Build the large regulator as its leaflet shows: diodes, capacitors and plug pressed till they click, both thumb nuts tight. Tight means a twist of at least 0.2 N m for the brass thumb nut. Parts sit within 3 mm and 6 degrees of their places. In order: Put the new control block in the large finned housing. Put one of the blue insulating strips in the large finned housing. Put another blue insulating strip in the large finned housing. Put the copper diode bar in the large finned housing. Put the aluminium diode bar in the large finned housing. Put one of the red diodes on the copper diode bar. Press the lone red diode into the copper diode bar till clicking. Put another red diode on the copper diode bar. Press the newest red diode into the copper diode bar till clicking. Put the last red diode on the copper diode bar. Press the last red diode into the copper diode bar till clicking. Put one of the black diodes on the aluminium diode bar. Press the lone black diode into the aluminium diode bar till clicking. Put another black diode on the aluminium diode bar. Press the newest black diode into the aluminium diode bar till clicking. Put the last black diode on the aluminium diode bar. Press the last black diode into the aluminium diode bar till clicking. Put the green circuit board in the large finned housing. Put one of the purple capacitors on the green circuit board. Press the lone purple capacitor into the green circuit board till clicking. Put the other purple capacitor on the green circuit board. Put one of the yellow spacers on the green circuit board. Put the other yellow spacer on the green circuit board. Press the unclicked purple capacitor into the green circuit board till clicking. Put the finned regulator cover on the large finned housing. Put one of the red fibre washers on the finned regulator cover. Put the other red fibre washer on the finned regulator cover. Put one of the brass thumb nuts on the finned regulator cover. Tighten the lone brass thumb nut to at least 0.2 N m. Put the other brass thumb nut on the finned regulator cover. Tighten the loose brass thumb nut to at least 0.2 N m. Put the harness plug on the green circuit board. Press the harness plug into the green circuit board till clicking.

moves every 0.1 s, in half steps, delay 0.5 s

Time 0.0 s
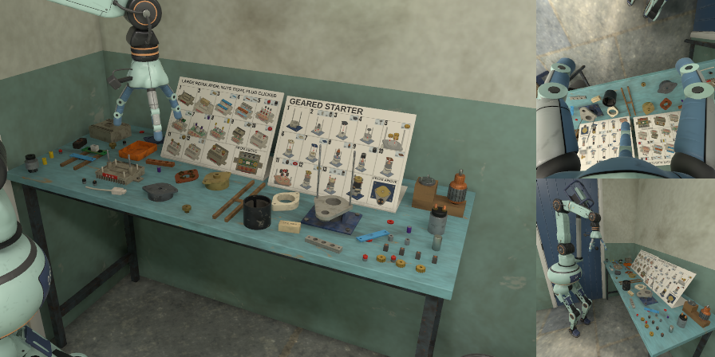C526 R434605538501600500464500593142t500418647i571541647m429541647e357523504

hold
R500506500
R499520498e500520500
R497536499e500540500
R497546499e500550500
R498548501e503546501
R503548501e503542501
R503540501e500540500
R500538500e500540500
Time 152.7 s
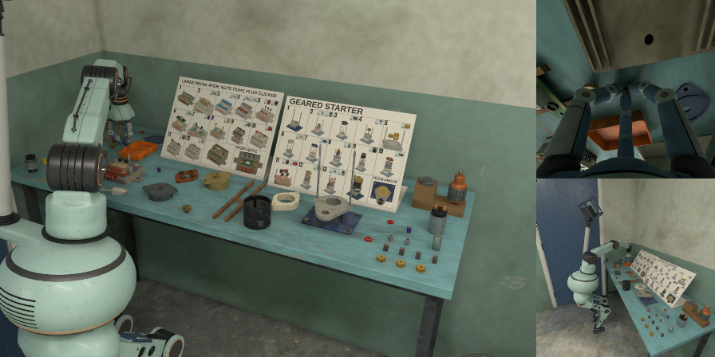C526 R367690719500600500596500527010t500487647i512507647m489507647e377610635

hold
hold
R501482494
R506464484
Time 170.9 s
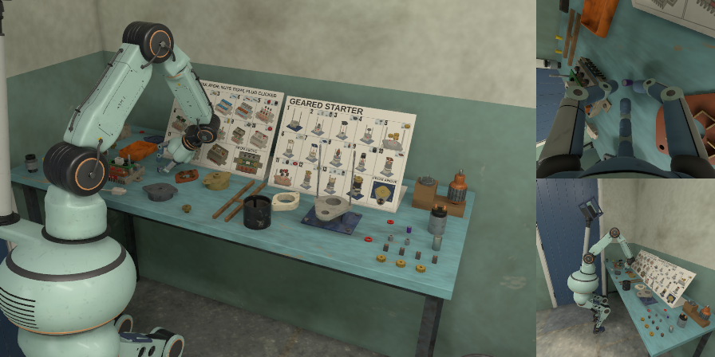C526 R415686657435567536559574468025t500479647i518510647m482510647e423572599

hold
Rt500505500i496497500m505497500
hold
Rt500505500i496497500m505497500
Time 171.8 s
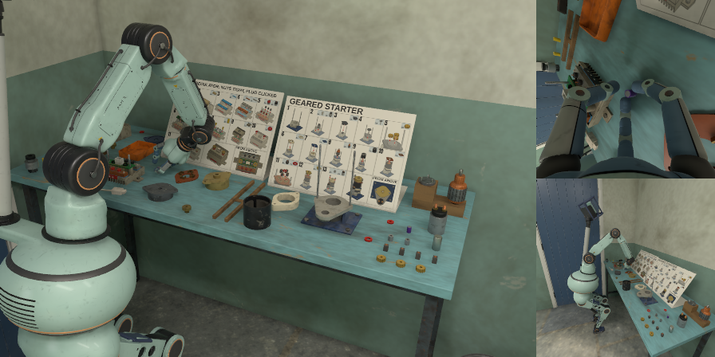C526 R411688660435567536559574468021t500481647i516509647m484509647e422574601

Ri490497495
hold
hold
R499478498
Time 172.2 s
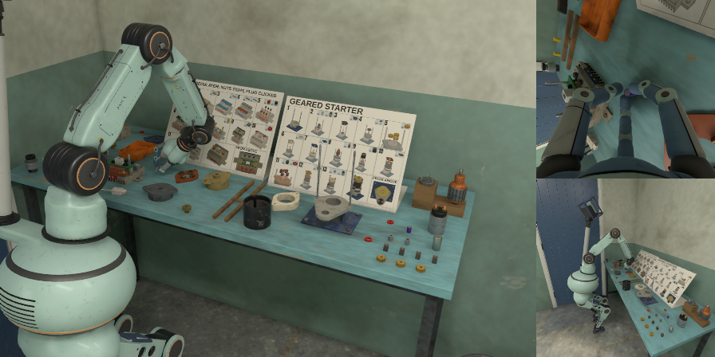C526 R411688660435567536559574468010t500488646i512506646m489506646e422574601

R497452499
R490422499
R480400499
R476402496503492491500
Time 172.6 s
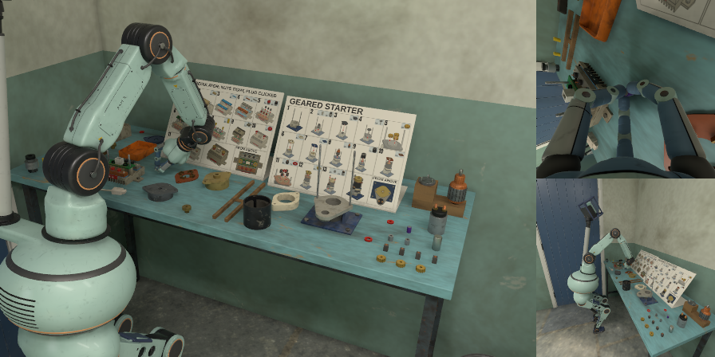C526 R411688660435567536559574468005t500492643i512503645m489503645e422574601

R476422496509482480500
R476454499514468467500
R477478501517454453500
R476492499517446449500
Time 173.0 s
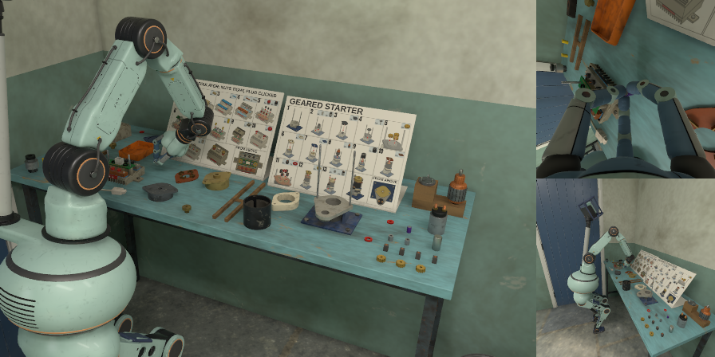C526 R410681660435567536559574468005t500492643i512503645m489503645e418568596

R476496499515442450500
R476498499512440452500m510498495
R476498499509438454500i489499495
R476498499505436456500
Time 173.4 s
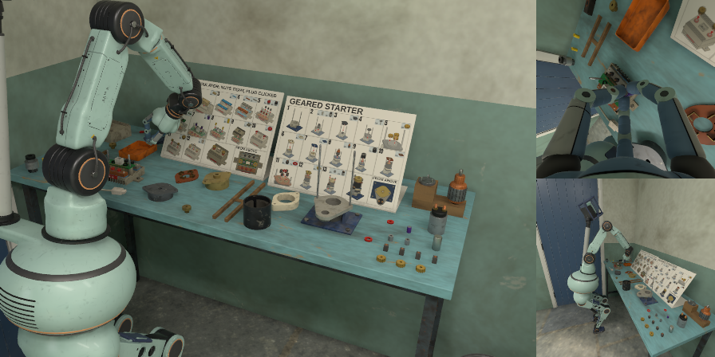C526 R405662659441574533573566481005t500492643i512503645m489503645e407557585

R476498499501434457500
R476500499496434460500
R476500499491434463500t500501500
R476500499487432465500
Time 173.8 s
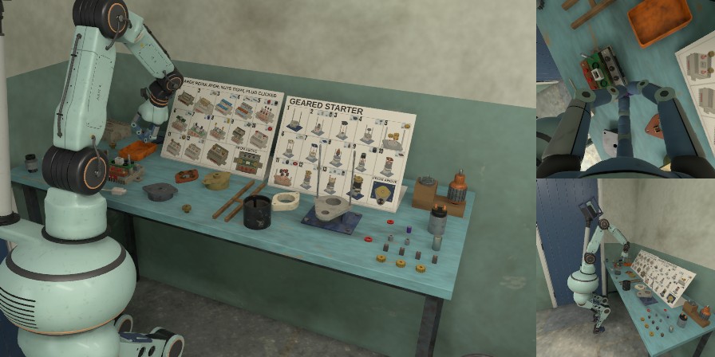C526 R400661658461590522591534524005t500492643i512503645m489503645e399553580

R476500499484430468500
R476500499479430468500
R476502499476430470500
R476502499472432475500
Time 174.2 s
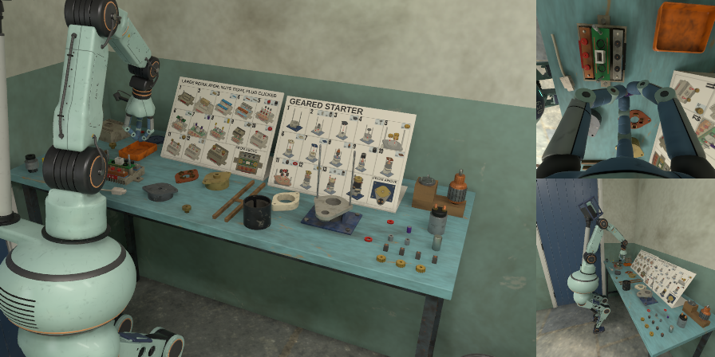C526 R395661657484598510574505567005t500492643i512504645m489503645e395552580

R476500499468434476500
R476502499462436477500
R475502497459438481500m511498495
R475502497456438483500
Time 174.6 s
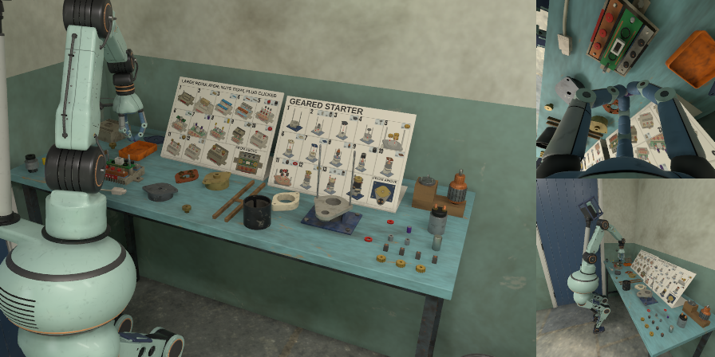C526 R391661657509600496531501595005t500492644i512504645m489503645e391554586

R476502499451440484500
R476504499448444486500
R475506497445446488500
R469516496450454492500
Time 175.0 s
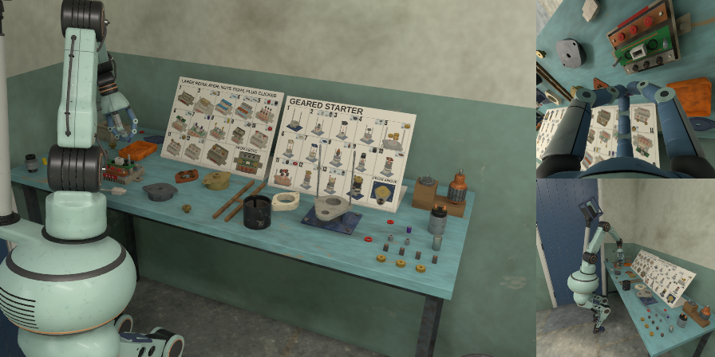C526 R387661656530594485489519598005t500492644i512504645m489503645e384559595

R463530495458466494500
R471546495476482496500
R482552497
R493534497
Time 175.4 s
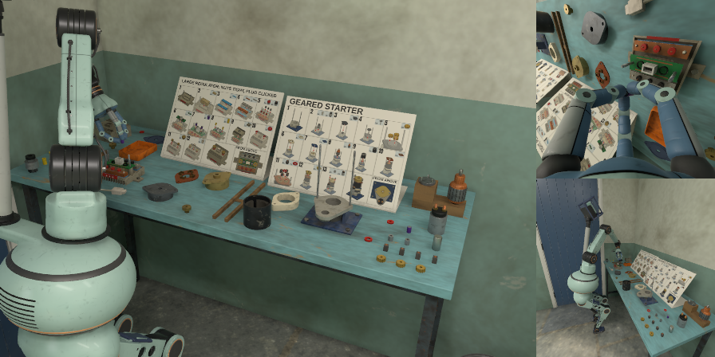C526 R381661655553580472450556566005t500492644i512504645m489503645e375566604

hold
hold
R500500500500500500500
R498502501499500498500m511499495
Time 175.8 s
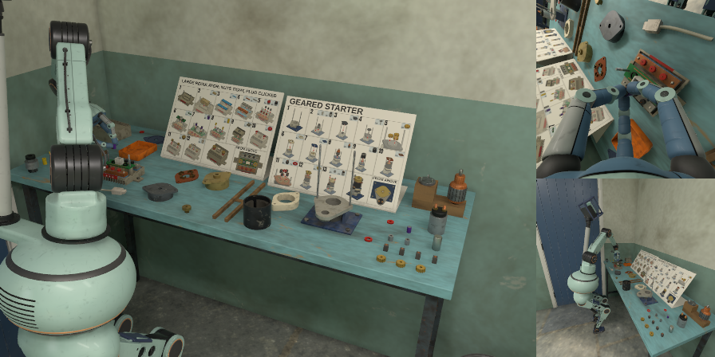C526 R375667654566567465441574532005t500492644i512504645m489503645e366576613

R498510501496500493500
R498520501491500487500
R497526502491500482500
R496526500492500484500m511498495
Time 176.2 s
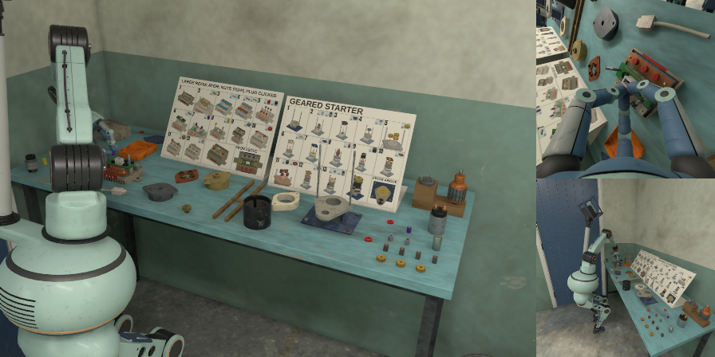C526 R374671654566567465441574531005t500492644i512504645m489503645e365578614

R497518499494500490500
R500508500
R501504502
R500506500
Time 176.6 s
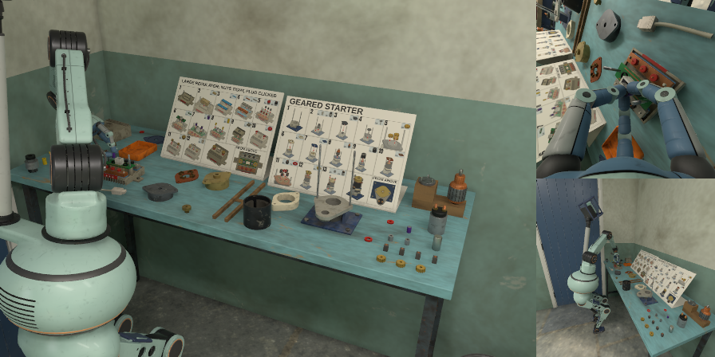C526 R374674654570561463446579528005t500492644i512504645m489504645e363582617

hold
R498502501m511499495
R497502502t500501499
R495502503501500502500
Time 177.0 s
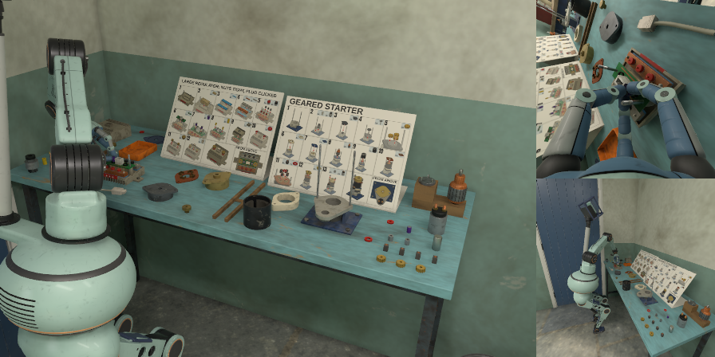C526 R373677654574555460451584525005t500492644i512504645m489504645e360588621

R498500501504500507500
R502498499509500513500
R503498498508500516500
R503498498508500516500
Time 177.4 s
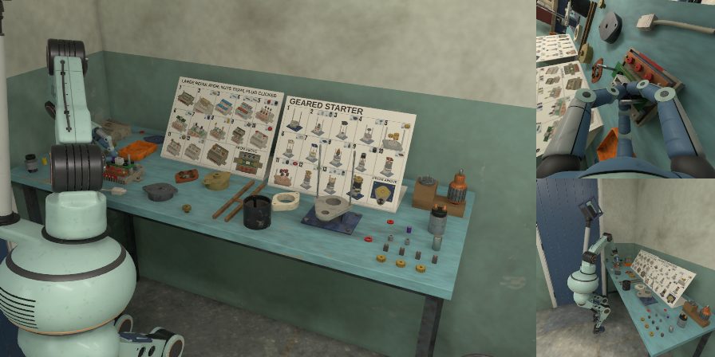C526 R373678654574555460451584525005t500492644i512504645m489503645e360589621

R503500498505500511500
R503504498
hold
hold
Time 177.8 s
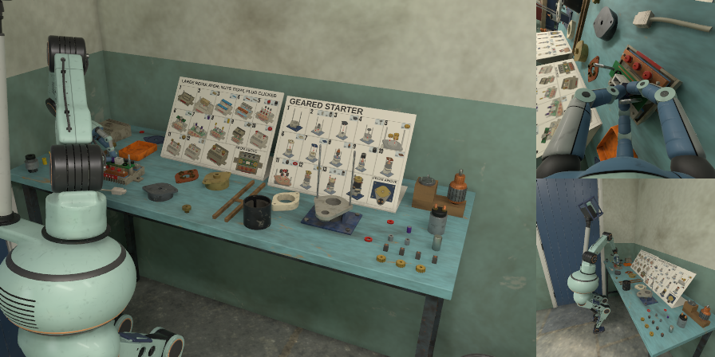C526 R373678654570561463446579529005t500492643i512504645m489504645e361586620

Ri490500496
hold
Ri492499497m508499497
Rt500501500i497500499m503500499
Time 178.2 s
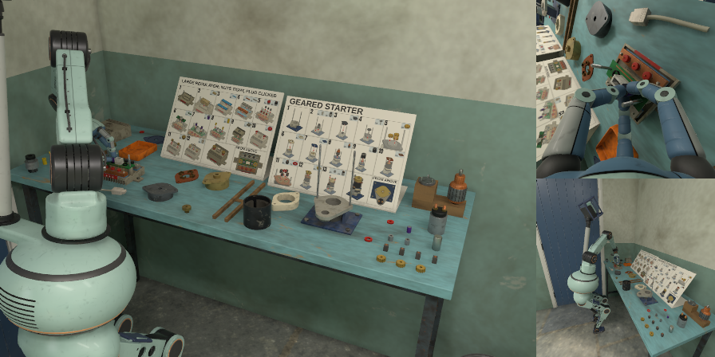C526 R373678654566566465441575530005t500492643i512503645m489503645e364582617

Rt500499500i501501500m499501500
Rt500497500i503502500m497502500
Rt500495500i504503500m496503500
hold
Ri501501500
Rt500497501i501502500m498502500
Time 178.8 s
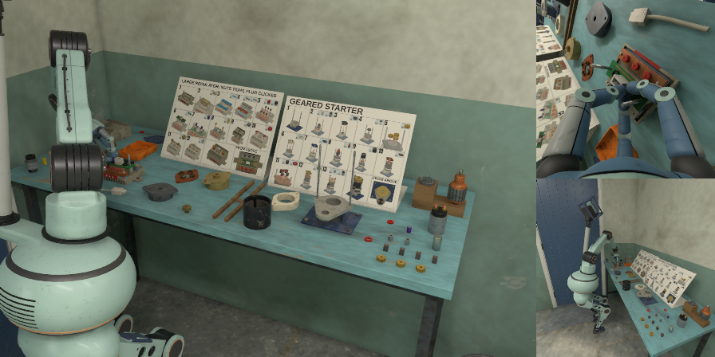C526 R373678654566566465441575530006t500492643i512503645m489503645e364582617

Rt500496502i501503501m498503501
Rt500495502i501503501m498503501
Rt500496502i501503501m499503501
hold
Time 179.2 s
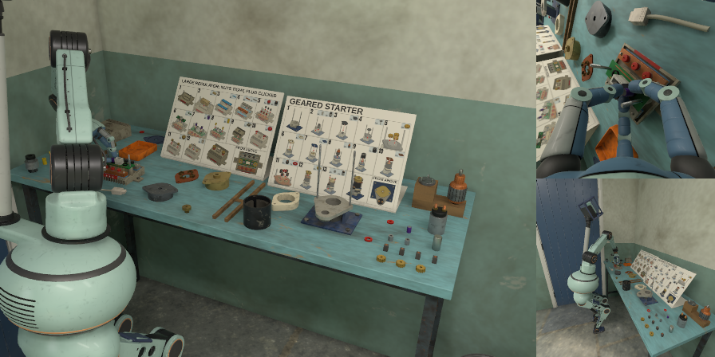C526 R373678654566566464441575530013t500488643i515505645m486505645e364582617

hold
R500486500503500505500
R500474500506500513500t500499500
R502470499516498532500
R503474498526498552500t500504500i497498500m503498500
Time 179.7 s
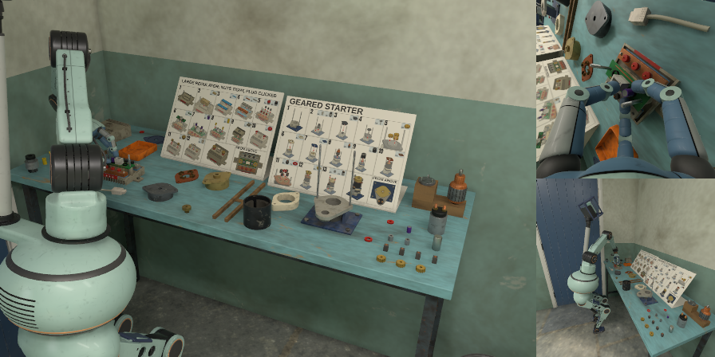C526 R373678654566566464441575530021t500482646i517509646m483509646e364582617

R505476497532498560500
R505478497534498564500i497498500m504498500
R502478496532496565500t500504500i496498500m504498500
R503478498531496559500t500504500m504498500
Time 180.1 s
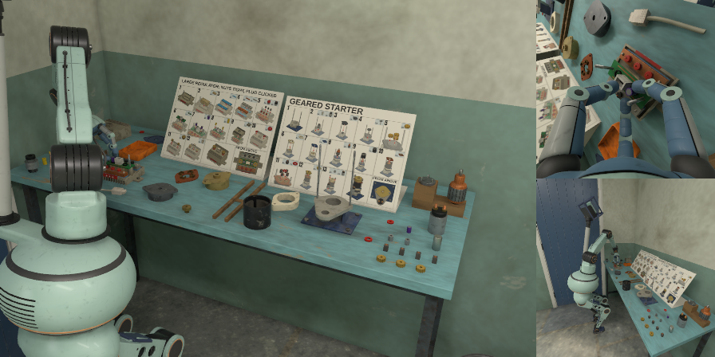C526 R373675654561572467435569533023t500480646i517510646m483510646e365579615

R504486500520498535500t500504500i496498500m504498500
R503496501508500512500t500504500i496498500m504498500
Rt500504500i496498500m504498500
Rt500504500i496498500m504498500
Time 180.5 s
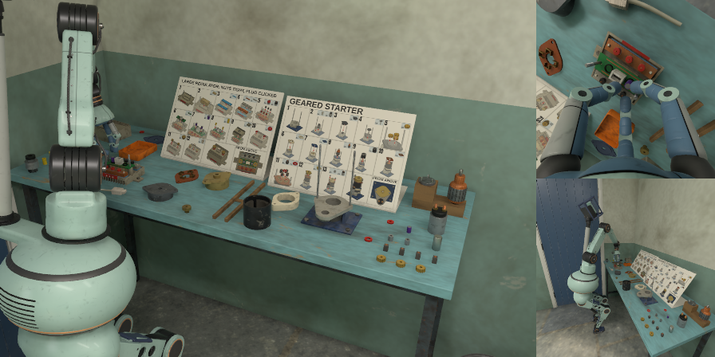C526 R373672654528595485415531542016t500484646i514508646m486508646e380561598

Rt500504500i496498500m504497500
Rt500504500i496498500m504497500
R498502501t500501499i499499499m501499499
R497512499t500505498i494497497m506496497
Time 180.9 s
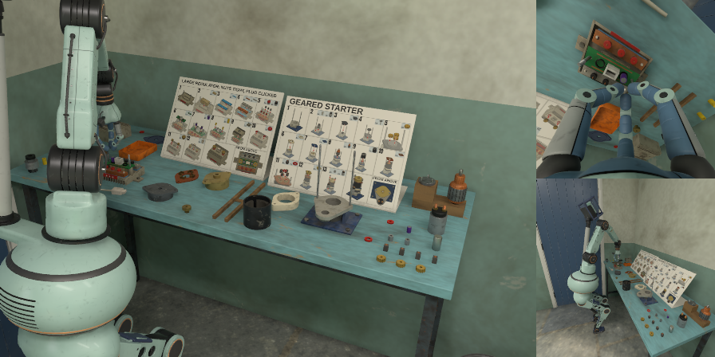C526 R373669654500600500409500542006t500490646i510506646m491506646e387555586

R496522500i494496497
R498526501
R498526501
R500522500
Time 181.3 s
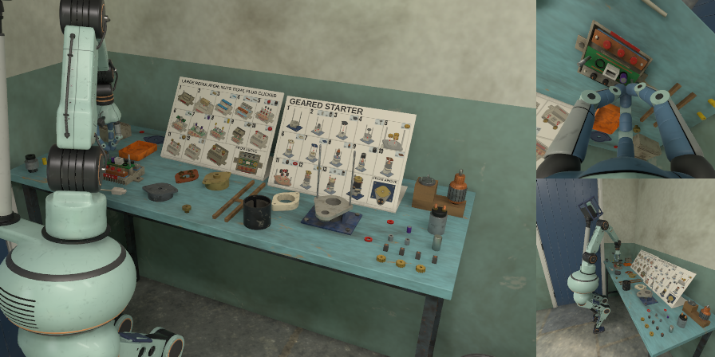C526 R373669654500600500409500542000t500492647i507504647m493504648e387555586

R500518500i496497497
R500520500t500505497i495496496m506495496
R498526501t500508496i491493494m509493493
Rt500508496i490492493m510492492
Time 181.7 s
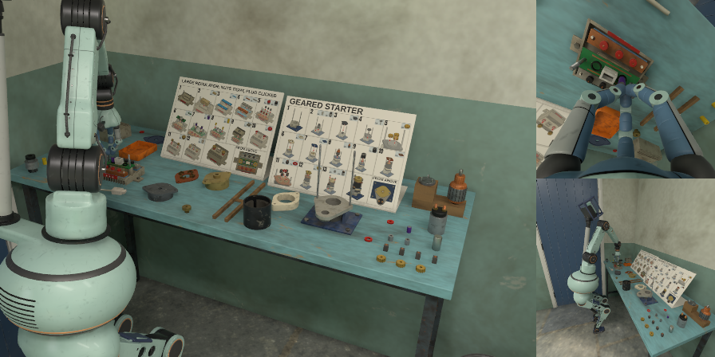C526 R372673654500600500409500542000t500493647i506504647m494504647e387556589

Ri491492493
Ri492492493m508492493
Rt500507496
R497518502i493492493m507492493
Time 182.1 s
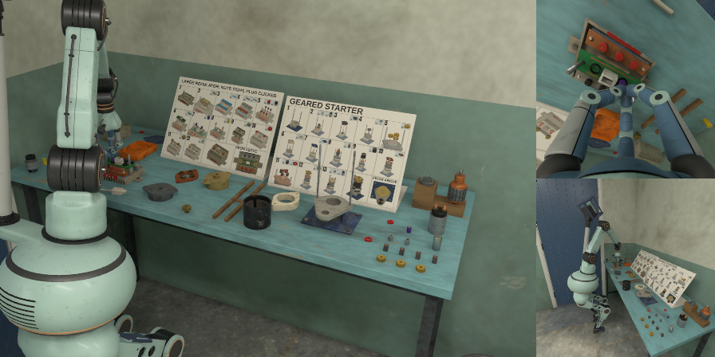C526 R373675654501600500409500542000t500494646i505504646m495504647e387557590

R497500502t500506497i494492494
R497476502t500506497m506492494
R498442501t500501498i500496497m500496497
R499424498t500491500i510502501m489502501
R499450498t500485501i517506502m483506502
Rt500486501i516507502m484507502
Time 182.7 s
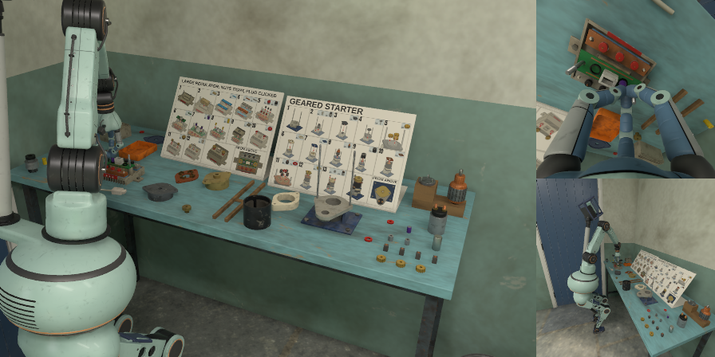C526 R372676654501600500409501542000t500494645i505504645m495504645e387557591

Rt500492501i509506502m491505502
Rt500498500i502503500m497502500
Rt500501500i499501500m501501500
Ri498500500m502501500 B497495500
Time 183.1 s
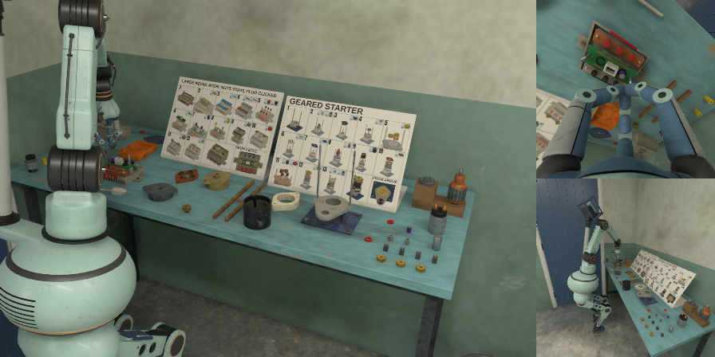C526 R372664654500600501409500542006t500488645i510503644m490503645e387554585

Ri498500500 B492487501
Rm502500500 B488479501
R504496495i498500500 B486474501
Rt500501500 B485474501
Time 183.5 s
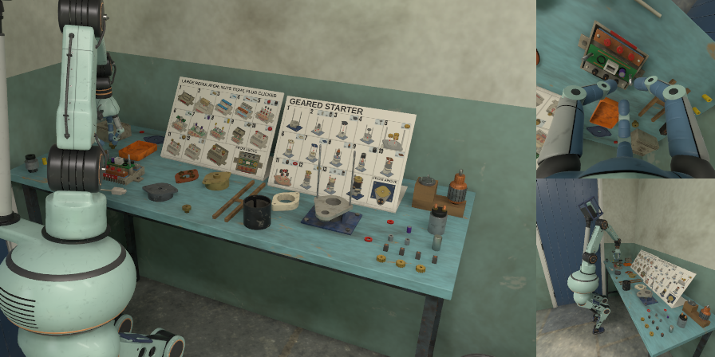C526 R372663654500600500409500542030t500478646i521510646m478509647e388553584

Rm501500500 B488479501
Rm501500500 B493487500
Ri499500500m501500500
Rm501500500
